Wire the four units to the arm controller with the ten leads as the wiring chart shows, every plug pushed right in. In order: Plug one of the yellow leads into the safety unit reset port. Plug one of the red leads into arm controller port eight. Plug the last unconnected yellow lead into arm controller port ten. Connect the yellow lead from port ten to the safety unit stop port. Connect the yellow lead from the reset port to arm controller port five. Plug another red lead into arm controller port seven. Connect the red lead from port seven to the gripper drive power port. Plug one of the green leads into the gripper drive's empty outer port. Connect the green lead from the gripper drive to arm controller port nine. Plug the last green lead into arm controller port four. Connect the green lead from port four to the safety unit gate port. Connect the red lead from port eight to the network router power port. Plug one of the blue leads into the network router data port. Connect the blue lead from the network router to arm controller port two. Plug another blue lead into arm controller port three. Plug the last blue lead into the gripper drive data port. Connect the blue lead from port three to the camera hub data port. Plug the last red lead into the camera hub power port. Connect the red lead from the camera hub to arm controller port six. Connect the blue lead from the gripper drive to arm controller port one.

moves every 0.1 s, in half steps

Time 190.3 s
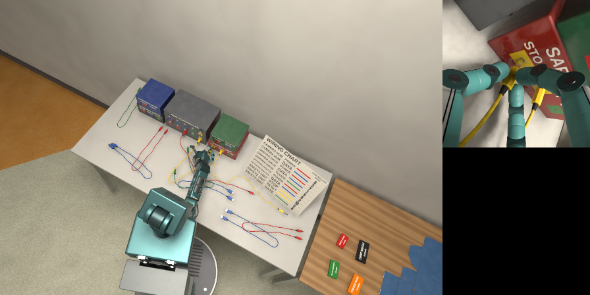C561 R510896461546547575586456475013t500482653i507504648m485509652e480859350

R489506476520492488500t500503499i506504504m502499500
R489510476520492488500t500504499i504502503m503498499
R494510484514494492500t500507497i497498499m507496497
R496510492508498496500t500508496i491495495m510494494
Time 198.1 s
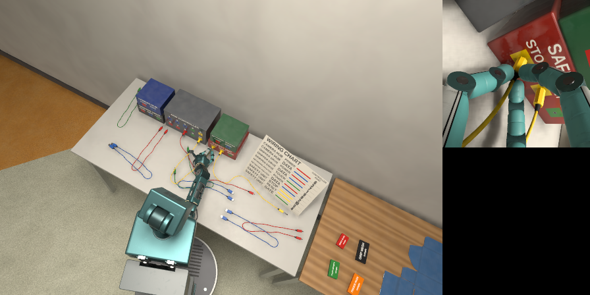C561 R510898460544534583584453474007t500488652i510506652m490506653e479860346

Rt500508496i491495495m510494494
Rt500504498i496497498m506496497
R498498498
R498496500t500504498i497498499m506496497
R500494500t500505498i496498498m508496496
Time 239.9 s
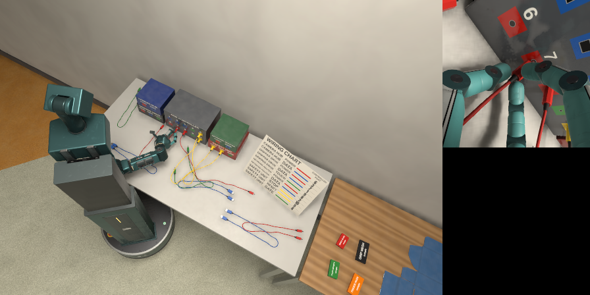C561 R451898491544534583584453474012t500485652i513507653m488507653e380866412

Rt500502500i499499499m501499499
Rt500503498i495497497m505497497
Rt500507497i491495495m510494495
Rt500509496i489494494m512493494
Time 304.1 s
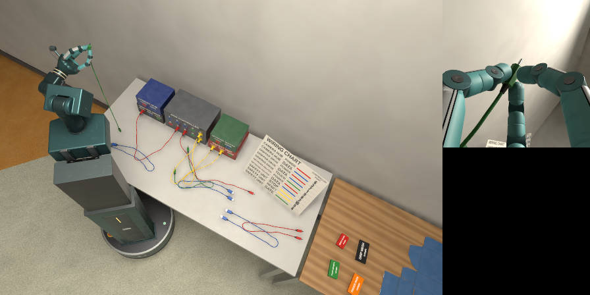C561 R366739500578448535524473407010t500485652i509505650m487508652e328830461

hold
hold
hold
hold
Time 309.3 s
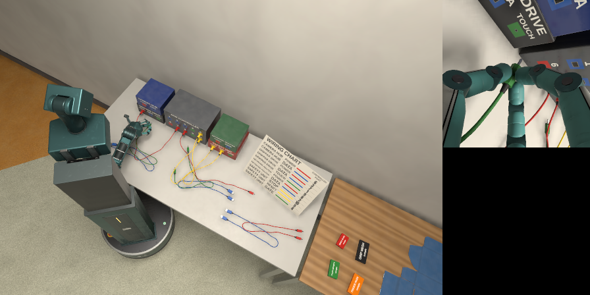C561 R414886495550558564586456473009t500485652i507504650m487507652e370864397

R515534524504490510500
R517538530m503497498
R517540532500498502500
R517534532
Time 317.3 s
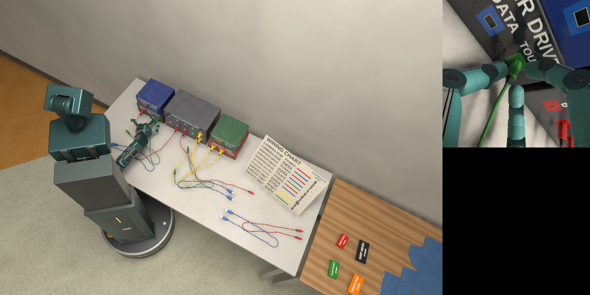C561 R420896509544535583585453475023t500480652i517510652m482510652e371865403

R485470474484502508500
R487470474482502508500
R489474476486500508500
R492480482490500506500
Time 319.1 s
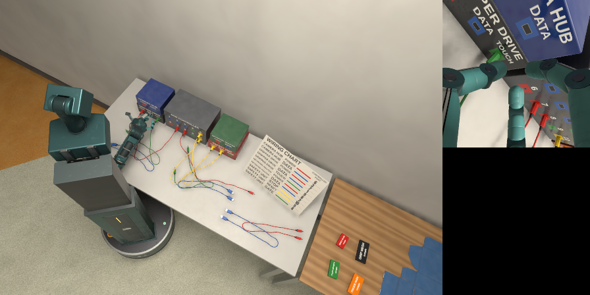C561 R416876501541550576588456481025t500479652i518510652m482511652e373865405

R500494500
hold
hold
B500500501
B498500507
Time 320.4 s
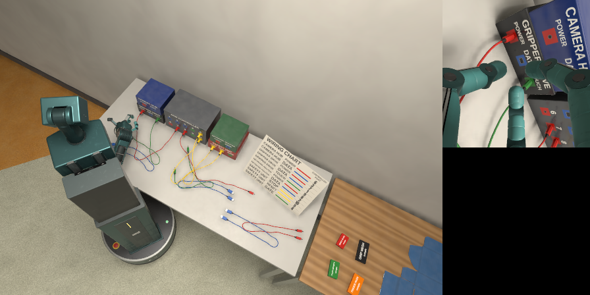C561 R387876495518550585590456507025t500479652i518510652m482511652e374865390

B477498575
R500500498 B478498572
B479499569
B481499563
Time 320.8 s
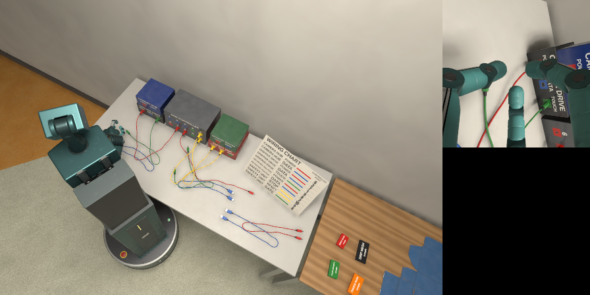C561 R367876484499550587586456527025t500479652i518510652m482511652e377865379

R500500502 B484499555
R500500502 B487499546
B490499534
R500500502 B494499520
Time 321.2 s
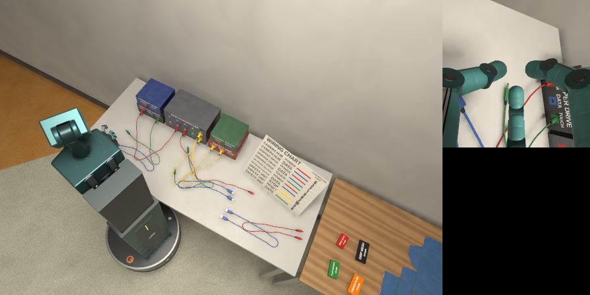C561 R356876476486550585581456539025t500479652i518510652m482511652e381865373

B497500507
R502502502 B493500497
B481500488
R504498498 B468500478
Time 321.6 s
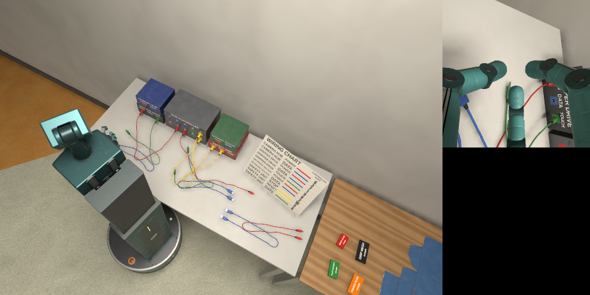C561 R358876474486550585581456539025t500479652i518510652m482511652e384865370

B456501469
B447502463
B441502460
B439502460
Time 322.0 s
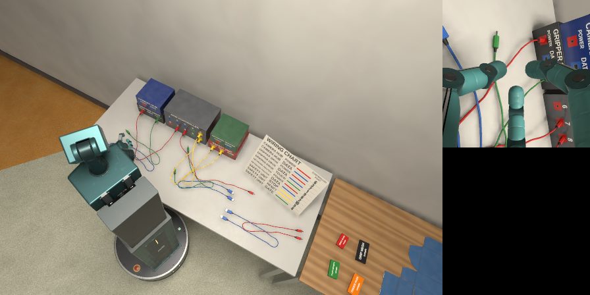C561 R387875462495550586585456530025t500479652i518510652m482511652e400865357

B439502460
R500500500 B442502462
B449502466
B457501472
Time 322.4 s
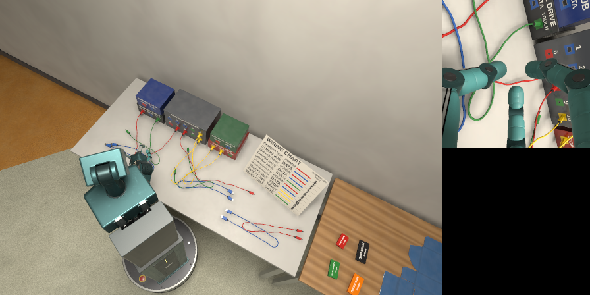C561 R416875445505550586588456520025t500479652i518510652m482511652e417865340

B469501481
R494502504 B483500489
hold
R494504506
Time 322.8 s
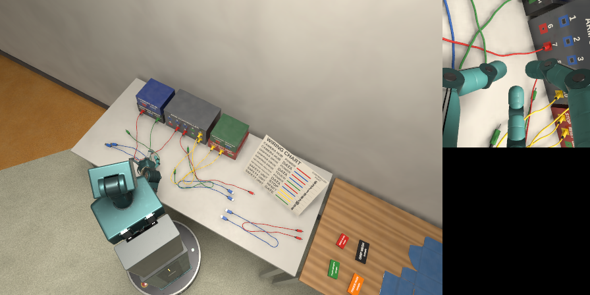C561 R426875438508550586588456517025t500479652i518510652m482511652e423865333

hold
hold
hold
hold
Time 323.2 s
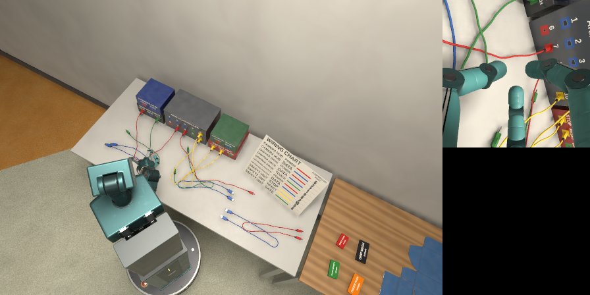C561 R425876439508550586588456517025t500479652i518510652m482511652e423865333

hold
hold
R492498506500492500500
R482496512498484500500
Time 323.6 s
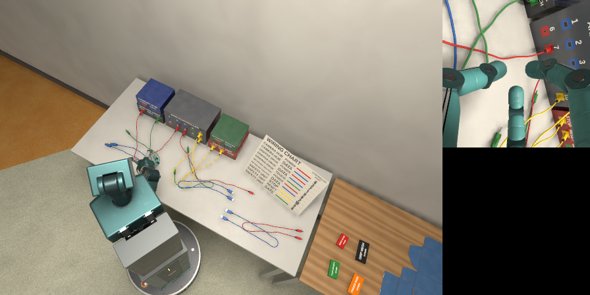C561 R424875440506550586588456519025t500479652i518510652m482511652e423865334

R467506533498478500500
R449518555498474500500
R440528569496472500500
R438532573496472498500
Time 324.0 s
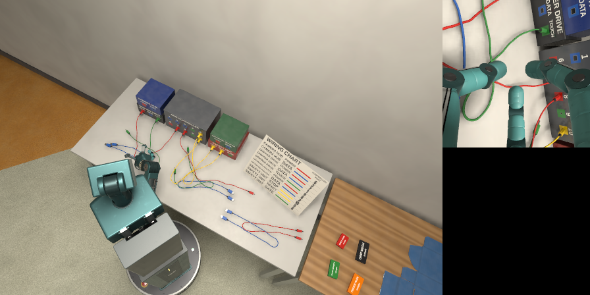C561 R414879450491552585583457535025t500479652i518510652m482511652e425865346

R438532573496472500500
R438532571496472500500
R438532571496472500500
R438534571496472500500
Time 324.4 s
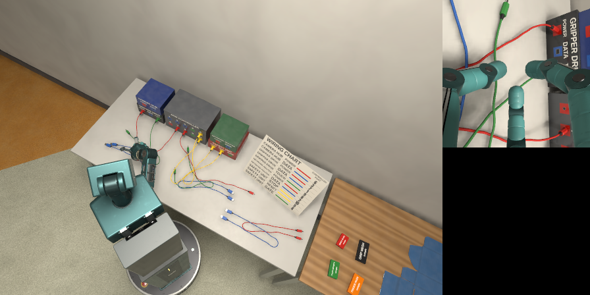C561 R400886466474554580573457553025t500479652i518510652m482511652e425862365

R441534567498474500500
R449532559498478500500
R463526543498482500500
R475520529498486500500
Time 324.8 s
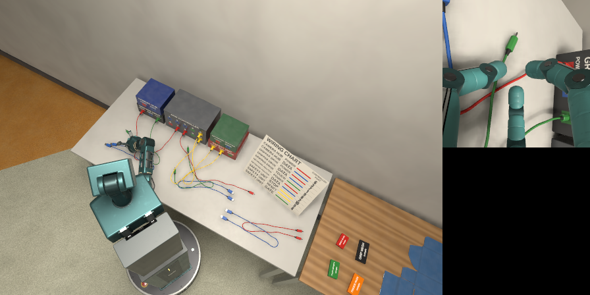C561 R388893478461555574563458565025t500479652i518510652m482511652e424855381

R488512512
hold
hold
hold
hold
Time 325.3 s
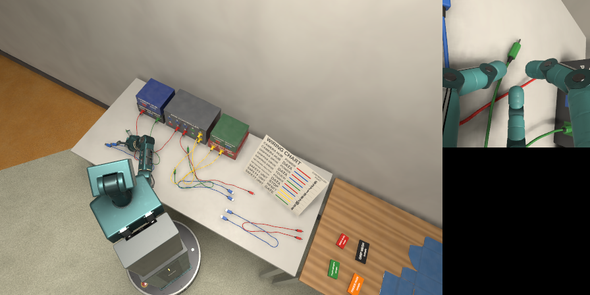C561 R387895480459556572561459567025t500479652i518510652m482511652e423854384

R490500518i501500500
R479502536500502498500
R471502547500504498500
R469504549498506500500
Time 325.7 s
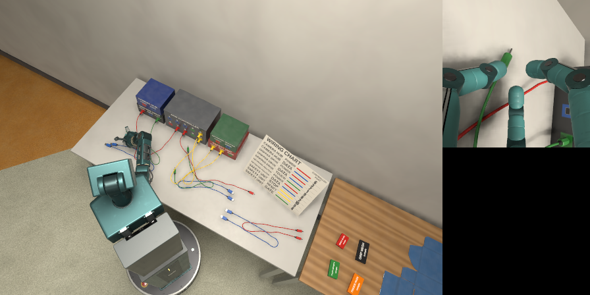C561 R382895488461556573563458566025t500479652i518511652m482511652e421850390

R473508545
R481516532500502500500
R492526516
R500532502
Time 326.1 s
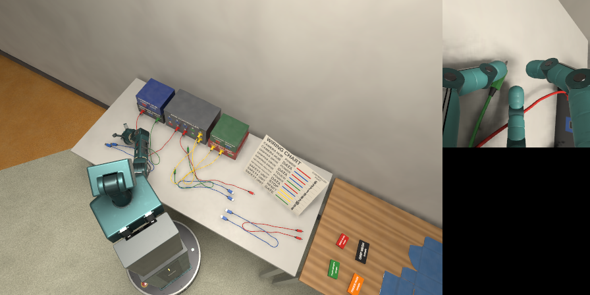C561 R379900493462556573564459565025t500479652i518511652m482511652e419842399

R504530496
R504526494
R502514498
hold
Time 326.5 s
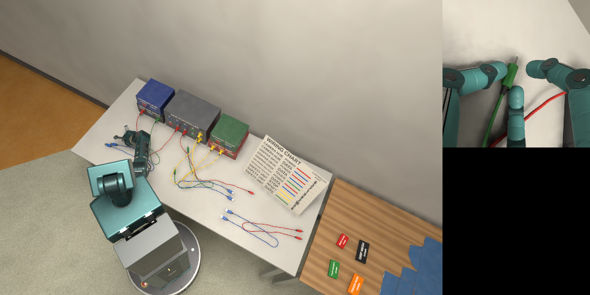C561 R379903493462556574564458565025t500480652i518511652m482510652e419841400

Rt500499501
Rt500498501
Rt500501501i498499500m502499500
Rt500504500i496498500m504498500
hold
R500506500t500504500i496497500m504498500
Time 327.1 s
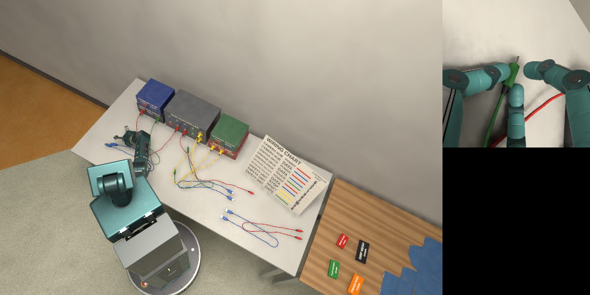C561 R379904493462556573564459565017t500484652i515509653m485508652e419841400

R500506500t500501500i498499500m501499500
Rt500503499i495497498m504498498
R500508500t500507497i491495495m509495495
Rt500509496i489493494m512493494
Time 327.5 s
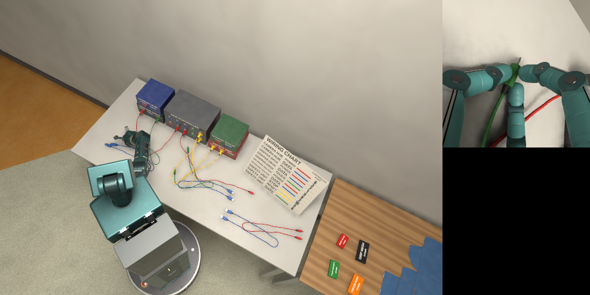C561 R379904493462556574564458565009t500486652i509505650m487508651e419841401

hold
hold
R500504498
R502494496
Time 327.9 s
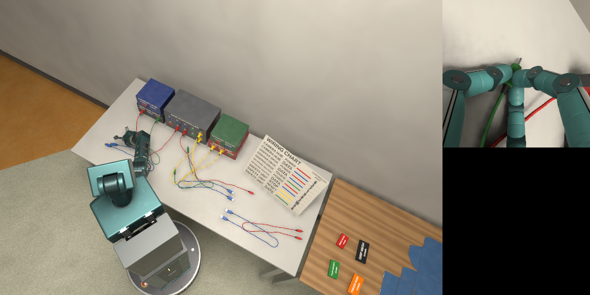C561 R379904493462556573564459565005t500486652i503502647m487507651e419841401

R502482496
R502472496t500507497i501501501m509495496
R502472496t500506498i503502502m507496497
R504474496t500504498i504502502m506497497
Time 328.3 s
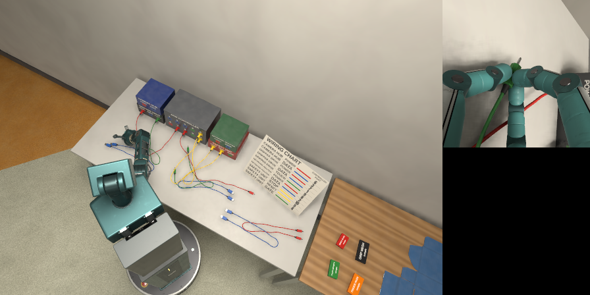C561 R380899492462556573564459565006t500485652i504503648m487507652e419844397

R504476496t500504498i505503502m505497498
R502486498t500504498i503502502
hold
Rm505497498
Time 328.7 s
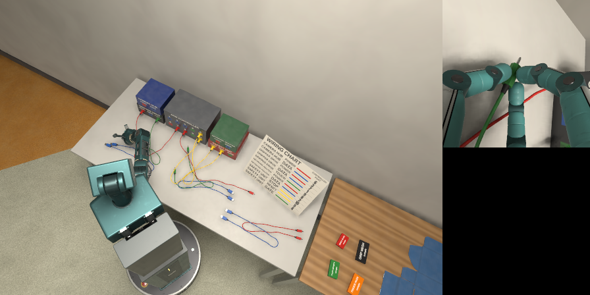C561 R380896492462556573564459565010t500485652i508505650m487508652e419845396

hold
R500496498
R510484494498506500500t500503499i501500500m504498498
R522468488498512498500
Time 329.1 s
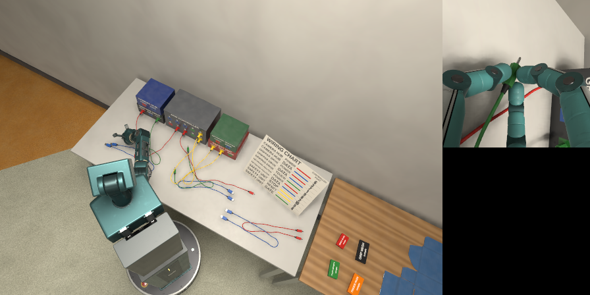C561 R381895491463557573565459564010t500485652i508505650m487508652e420846395

R536448483498520498500
R548434483496524500500
R558424485494528498500t500504498
R562422489494530498500i499500500m505497498
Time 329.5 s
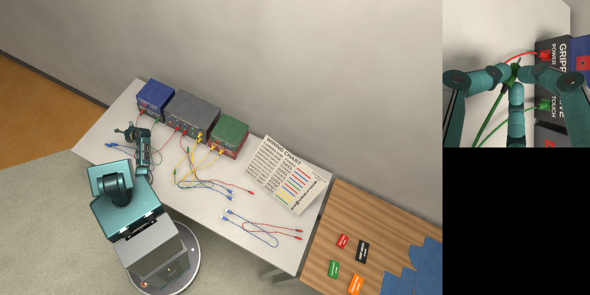C561 R393879487479560577576460552010t500485652i509505650m487508652e422851388

R564422495494530498500t500505498i499499499m505497497
R568424494494530498500t500505498i498499499m506496497
R572428490494532496500t500506498i498499499m507496497
R578436484494532496500i498499499
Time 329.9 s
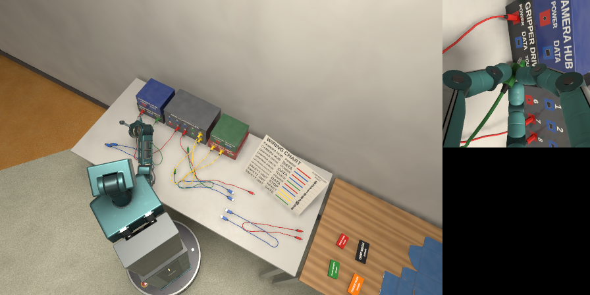C561 R409863485498564577585461535008t500485652i507504649m487507652e424851389

R582452478496532498500
R589470474498534498500
R593494468502534498500
R591514464504530498500
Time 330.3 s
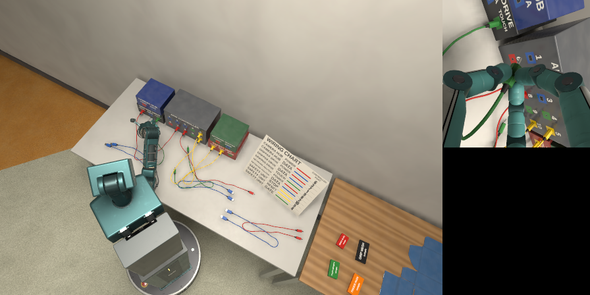C561 R429859479517564575591460513008t500485653i506504649m487507652e429852386

R589530462504528498500
R585538462506526498500t500504498i502501501m505497497
R581546462508526498500t500503499i503502502m504498498
R579550462508526498500
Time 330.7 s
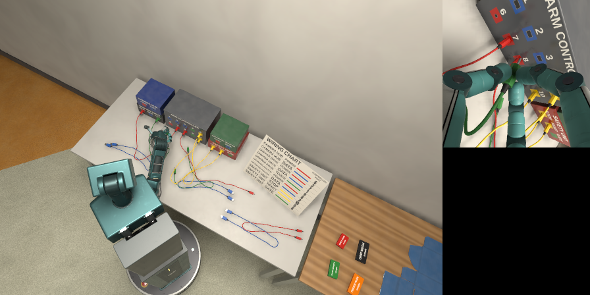C561 R448868471532561573591459493010t500485653i508505650m487508652e432859374

R579550464506526498500t500503498
R579552468506526498500
R578554480506526498500
R570556494506524498500
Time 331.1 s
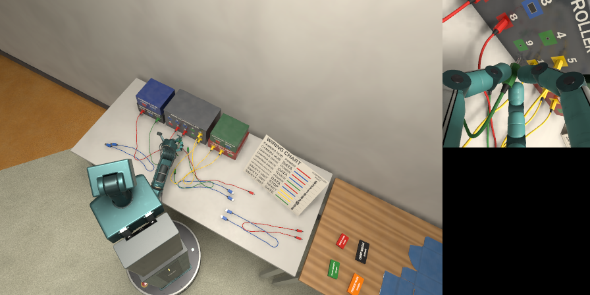C561 R464877465545557568588459476010t500485652i509505651m487507652e433862364

R550552511504518498500
R533548523502510498500t500505498i499499499m505497498
R521542532i498499499
R517540532t500506498i497499499m506496497
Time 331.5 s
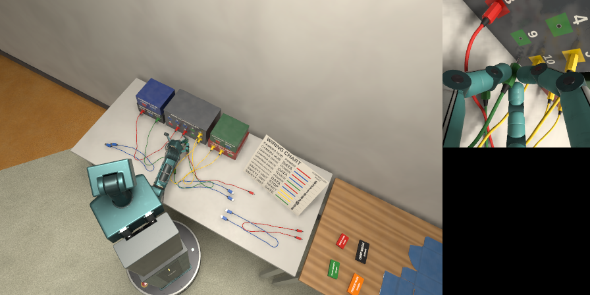C561 R473889470552555565585458468009t500485652i508505650m487508652e434861366

R517532532i498499499
R515522528
R508510516
Rt500504498
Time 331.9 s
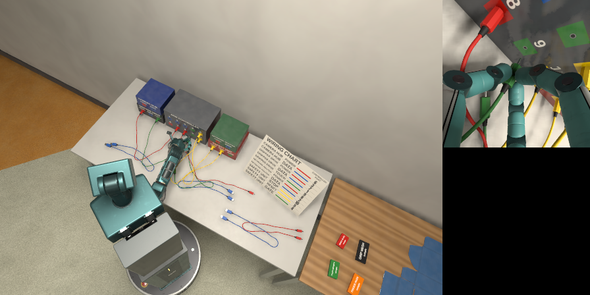C561 R476893475552555565585458468008t500485652i507504649m487507652e436859370

Rt500503498i502501501m504497498
hold
R500500502
R506500512498496502500t500506498i499499500m506496497
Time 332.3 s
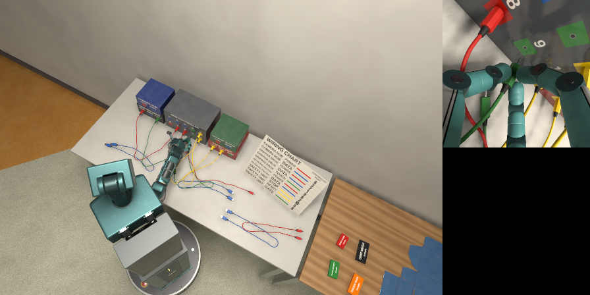C561 R476893475551556565585458469010t500485652i508505650m487507652e436859370

R512500520498492502500i497499498m507495496
R512502520t500506497
R508502514500496500500t500506497i498499499
R504498510500498500500
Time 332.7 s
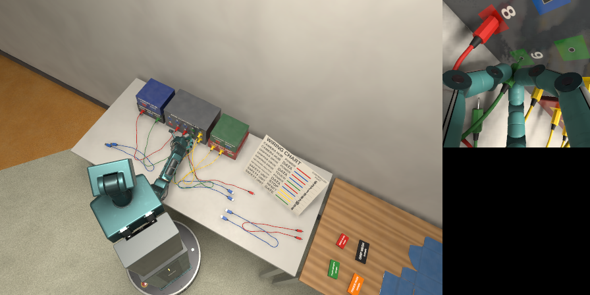C561 R478894479548556567587459472007t500485652i506503649m487507652e439857374

R504498506
R504500506
R504500508
R504500510
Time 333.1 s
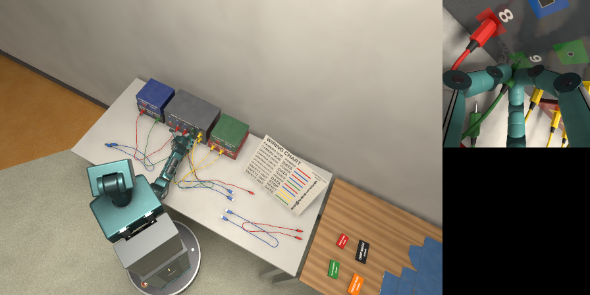C561 R478894480548557567587459472007t500485652i505503649m488507652e440856376

R504500510t500507497i499499499m508495496
Rt500508496i497498498m510494495
R504500504t500510496i496497497m512493494
Rt500511495i495497497m513492493
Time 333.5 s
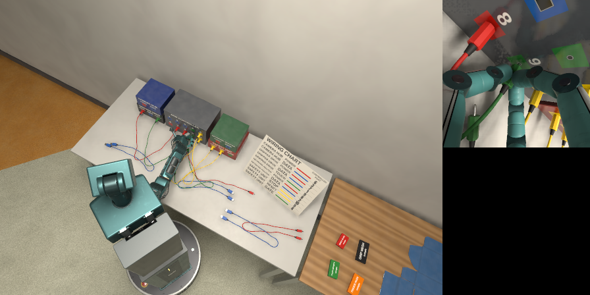C561 R479894481548557567587459472004t500486652i503502647m488507652e440856377

Rt500512494i495497496m515491491
Ri496498497
R502500502t500511495i497498499m513492493
R500500500t500508497i499499500m510494495
R500502500t500503499i499500500m503498499
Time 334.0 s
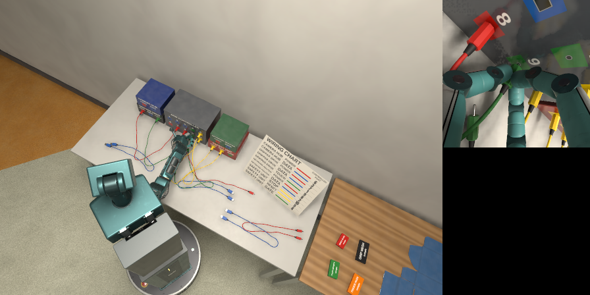C561 R479893481548557567587459472004t500486652i502501647m488507652e440856377

Rt500499500i501500500m499500500
Ri502501500
Rt500498499m499501499
Ri503502500m499501499
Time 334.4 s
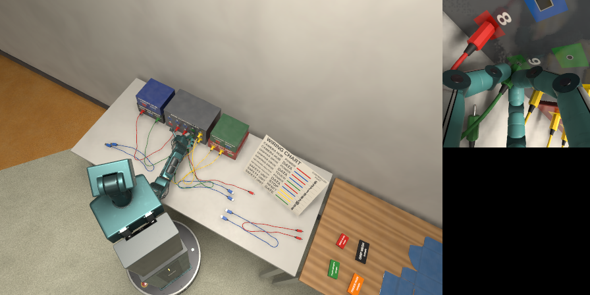C561 R479894481548557567587459472008t500484652i504502647m486508652e440856377

Ri502501500
Rt500499500
R498500498502500500500
R496502492508496496500
R496504486516490490500i503502501
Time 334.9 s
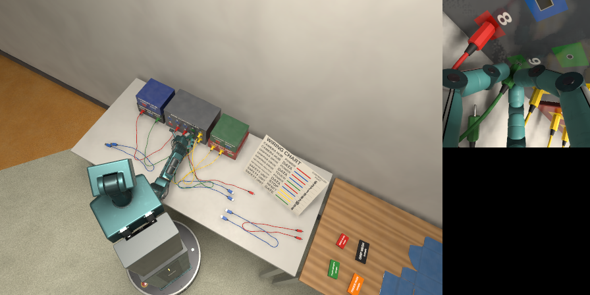C561 R478894480548554569587458472010t500483652i505503647m485509651e440857375

R494502484520488488500
R494504484520488488500t500501500i508504505m500500501
R494510486518488488500i505503504m501500500
R494514488516490490500t500504498i500500501m505497498
